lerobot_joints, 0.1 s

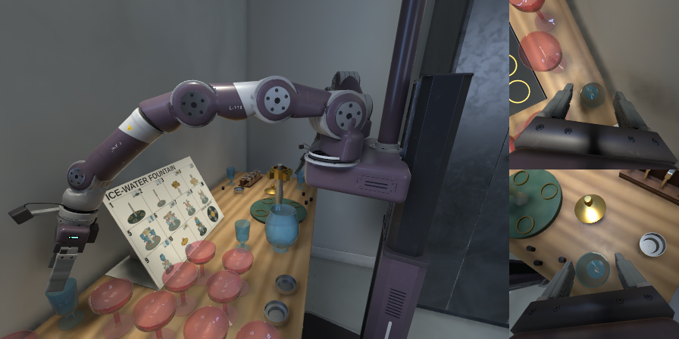R joints 63 54 42 63 44 47 28, 324 -456 88, 34 45 -83, 78 -62 -2, 74. L joints 38 79 2 50 -24 29 -132, 533 609 139, 18 39 -90, 92 -40 0, 74. Torso joints 848. Base. Camera -31 761 507, 45 -84 -30, -88 -48 1
{"right_j1.pos": 63.0, "right_j2.pos": 53.7, "right_j3.pos": 42.2, "right_j4.pos": 63.1, "right_j5.pos": 44.1, "right_j6.pos": 46.7, "right_j7.pos": 27.7, "right_grip.pos": 79, "left_j1.pos": 37.7, "left_j2.pos": 79.1, "left_j3.pos": 2.0, "left_j4.pos": 49.6, "left_j5.pos": -24.4, "left_j6.pos": 28.8, "left_j7.pos": -132.0, "left_grip.pos": 79, "t1.pos": 848.1, "forward.pos": 0.0, "left.pos": 0.0, "turn_left.pos": 0.0}

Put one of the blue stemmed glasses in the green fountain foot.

{"right_j1.pos": 63.1, "right_j2.pos": 54.0, "right_j3.pos": 42.4, "right_j4.pos": 63.0, "right_j5.pos": 44.4, "right_j6.pos": 46.4, "right_j7.pos": 27.3, "right_grip.pos": 79, "left_j1.pos": 37.7, "left_j2.pos": 79.0, "left_j3.pos": 2.0, "left_j4.pos": 49.6, "left_j5.pos": -24.4, "left_j6.pos": 28.8, "left_j7.pos": -132.0, "left_grip.pos": 79, "t1.pos": 848.1, "forward.pos": 0.0, "left.pos": 0.1, "turn_left.pos": 0.0}
